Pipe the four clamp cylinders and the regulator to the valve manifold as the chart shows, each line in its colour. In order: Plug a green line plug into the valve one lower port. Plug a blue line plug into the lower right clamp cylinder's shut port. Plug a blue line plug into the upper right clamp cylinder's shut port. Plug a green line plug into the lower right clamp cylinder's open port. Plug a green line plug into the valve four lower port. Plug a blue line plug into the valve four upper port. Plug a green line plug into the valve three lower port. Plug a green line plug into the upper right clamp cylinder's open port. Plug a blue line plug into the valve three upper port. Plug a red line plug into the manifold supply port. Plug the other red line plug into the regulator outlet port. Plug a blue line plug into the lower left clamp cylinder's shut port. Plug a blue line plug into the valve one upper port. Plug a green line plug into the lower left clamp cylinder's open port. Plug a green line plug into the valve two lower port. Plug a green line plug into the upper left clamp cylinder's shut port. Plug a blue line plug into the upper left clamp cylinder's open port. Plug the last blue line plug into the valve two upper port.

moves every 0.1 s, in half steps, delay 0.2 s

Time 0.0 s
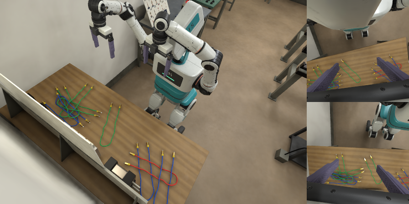C554 R443673458500600500577500436128e470641519 L518663419499600500577501436128e583632408

hold
R500494500 L500494500
R500482500e500482500 L500482500e500482500
R500466500e500464500 L500466500e500464500
R500454500e500456498 L500452500e498458502
R500450500e502456496 L500450500e499456510
R500454500e502456496 L500454500e501456512
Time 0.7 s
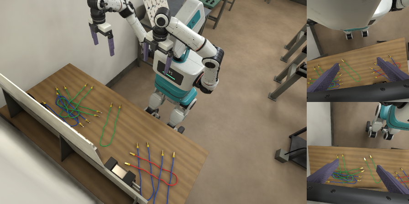C554 R443668458500600500577500436128e470637518 L518657419499600501577501436128e583628408

R500460500e500460500 L500460500e500460500
R500468500e497464506 L500470500e502464486
R500484500e495474507 L500484500e504472486
R500496500 Le504488496
hold
